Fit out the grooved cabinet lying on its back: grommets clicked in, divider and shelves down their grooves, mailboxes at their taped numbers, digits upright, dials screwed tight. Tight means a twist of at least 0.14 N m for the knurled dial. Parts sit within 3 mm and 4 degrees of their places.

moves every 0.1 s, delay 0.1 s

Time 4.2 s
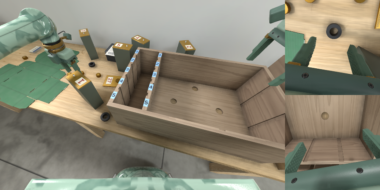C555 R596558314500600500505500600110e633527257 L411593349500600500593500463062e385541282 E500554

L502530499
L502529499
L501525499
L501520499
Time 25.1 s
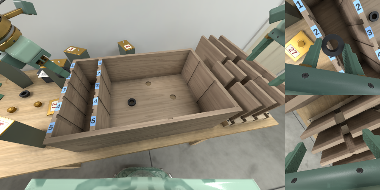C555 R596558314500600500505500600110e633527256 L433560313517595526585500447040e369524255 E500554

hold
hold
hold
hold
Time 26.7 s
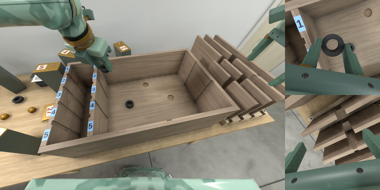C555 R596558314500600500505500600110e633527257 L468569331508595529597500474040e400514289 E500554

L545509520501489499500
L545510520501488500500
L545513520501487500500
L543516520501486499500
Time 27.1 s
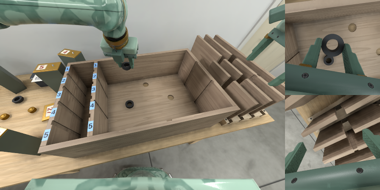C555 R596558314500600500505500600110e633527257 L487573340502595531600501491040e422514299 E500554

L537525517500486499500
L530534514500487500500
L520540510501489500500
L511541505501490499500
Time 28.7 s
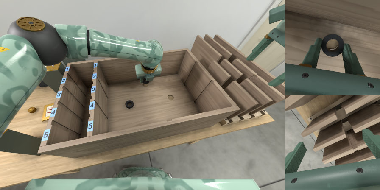C555 R596558314500600500505500600110e633527257 L503606348493595531598500522040e444531305 E500554

L500509499
L500507499
L500508499
L500507500
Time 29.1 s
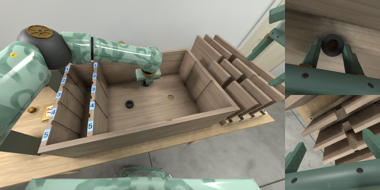C555 R596558314500600500505500600110e633527257 L503611348493595531598500522040e445535305 E500554

L500507499
L500509499500500500500
L500511499
L500512499
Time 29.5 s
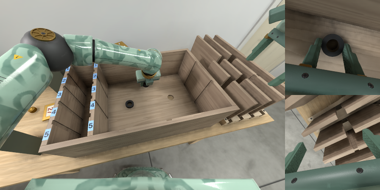C555 R596558314500600500505500600110e633527257 L503612349493594532598500522040e445536305 E500554

hold
hold
L500508499
L500504499
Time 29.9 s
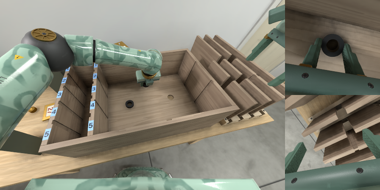C555 R596559314500600500505500600110e633527257 L503613349492594533597500522040e446536305 E500554

L500501499
L500498499
L500497499
hold
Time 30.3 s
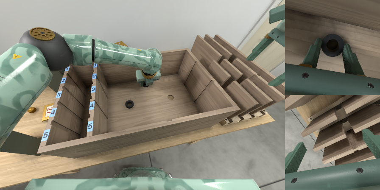C555 R596558314500600500505500600110e633527256 L503612348492595531598500522040e445535305 E500554

hold
L500497499500500500518
hold
hold
hold
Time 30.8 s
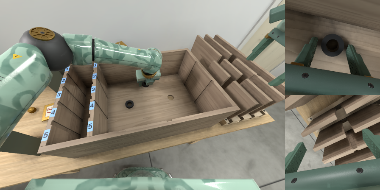C555 R596558314500600500505500600110e633527257 L503612348492595531598500522058e445535305 E500554

hold
hold
L500500499
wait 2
L500485500
L500468500e498479499
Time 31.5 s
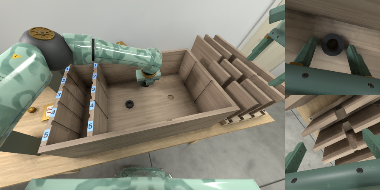C555 R596558314500600500505500600110e633527257 L503611348492595531598501522058e445535305 E500554

L499456499e496469497
L499451499
L496448499
L491448499
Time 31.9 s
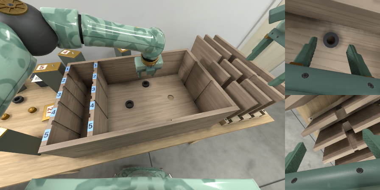C555 R596559314500600500505500600110e633527257 L503592348493595531598500522058e443524304 E500554

L482450498
L472456496
L462466494498497499500
L454476492496494499500
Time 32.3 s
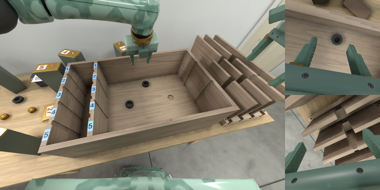C555 R596559314500600500505500600110e633527257 L494572346493595531597500522058e435511300 E500554

L450487492496493499500
L446494492496493499500
L445498491497493498500
L446500491497493499500
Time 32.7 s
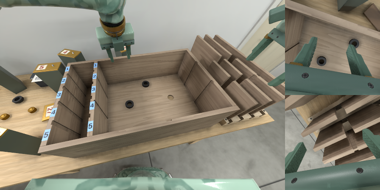C555 R596559314500600500505500600110e633527257 L470567342493597525594498533058e412507293 E500554

L446501491497494499500
L445501491497494499500
L445501491497494499500
L446501491497494499500
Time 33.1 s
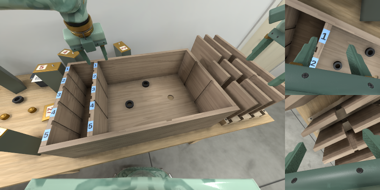C555 R596559314500600500505500600110e633527257 L450567339493597522592497540058e398508286 E500554

L446500491497494499500
L446500491497494499500
L446500491497495499500
L446500491497495500500
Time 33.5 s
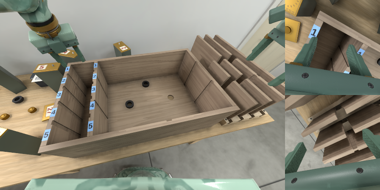C555 R596559314500600500505500600110e633527257 L424567334495598516587497548058e380514271 E500554

L447500492497494500500
L447500491497494499500
L447500491497494499500
L447500491497494499500
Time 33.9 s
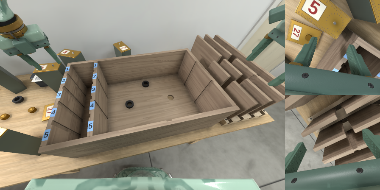C555 R596559314500600500505500600110e633527257 L404567331495599512584497555058e373518263 E500554

L447500491497494499500
L447500491497495500500
L447499491497495500500
L447499491498494499500
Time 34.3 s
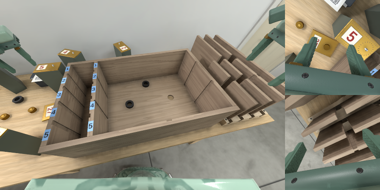C555 R596559314500600500505500600110e633527257 L382567327496600508579498561058e368523254 E500554

L448499492498494499500
L447500491497494500500
L447502491496493499500
L449506491496492499500
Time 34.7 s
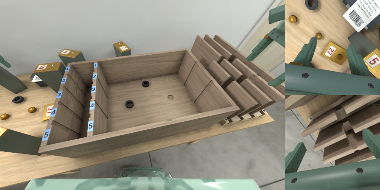C555 R596559314500600500505500600110e633527257 L356568322499600502572499569058e367526251 E500554

L453516493498494499500
L459527494499497500500e501505506
L471537496e500508504
L482543498e500511502
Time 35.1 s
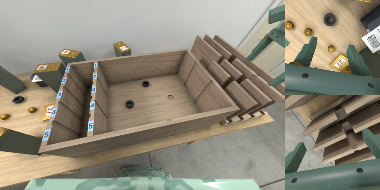C555 R596559314500600500505500600110e633527257 L340576319501600500568499573058e367528253 E500554

L492541500
L498531500
L500516500
L500505500
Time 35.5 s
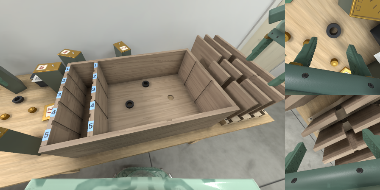C555 R596559314500600500505500600110e633527257 L337592319500600500568500573058e367532254 E500554

hold
hold
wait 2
L501499500
L501499501
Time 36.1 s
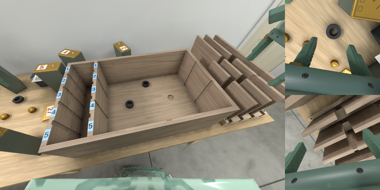C555 R596559314500600500505500600110e633527257 L337592319500600500568500573058e367532254 E500554

hold
hold
hold
L501512499500500500504
L501525499
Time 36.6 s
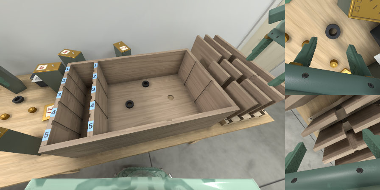C555 R596559314500600500505500600110e633527257 L337592319500600500568500573058e367532254 E500554

L501531499
L502531499
L501527499
L500521499
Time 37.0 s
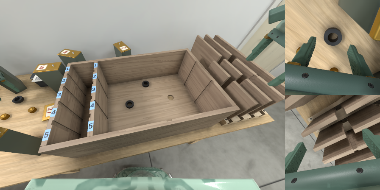C555 R596559314500600500505500600110e633527257 L338606319500600500568500573062e367537255 E500554

L500518500
L501516500
L501509500
hold
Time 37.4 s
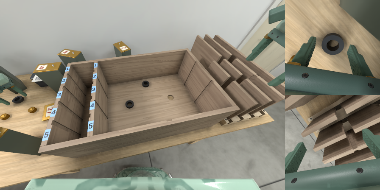C555 R596559314500600500505500600110e633527257 L338613319500600500568500573062e368539257 E500554

hold
L500499499500500500460
L500499499500500500460
L500499500500500500460
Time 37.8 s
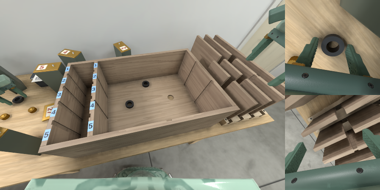C555 R596559314500600500505500600110e633527257 L338614319500600500568500573041e368539257 E500554

L500499500500500500490
L500497500500500500490
L500485499500500500490
L500470499
L500457499
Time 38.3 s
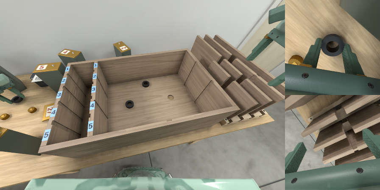C555 R596559314500600500505500600110e633527257 L338611319500600500568500573040e368538256 E500554

L500449499e498484495
L500445500e500482497
L500445500e502483499
L500445499
